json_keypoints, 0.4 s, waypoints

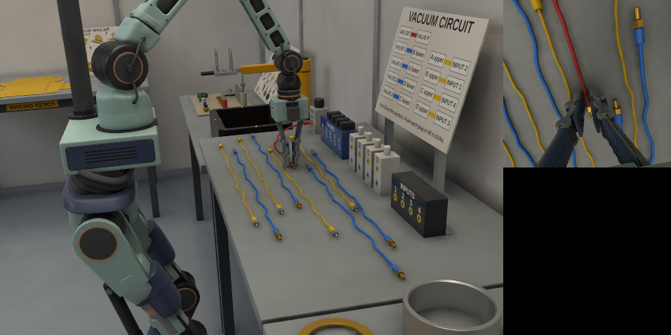R 468 113 21, 0 0 -100, 100 1 0, 10. Base. Camera 92 -1393 564, 16 93 -34, 98 -19 -5
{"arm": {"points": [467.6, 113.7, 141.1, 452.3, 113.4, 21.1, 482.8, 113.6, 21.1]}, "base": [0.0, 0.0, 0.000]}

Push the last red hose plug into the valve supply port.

{"arm": {"points": [467.6, 113.8, 157.1, 457.6, 113.4, 37.1, 477.6, 113.7, 37.1]}, "base": [0.2, 0.0, -0.001]}
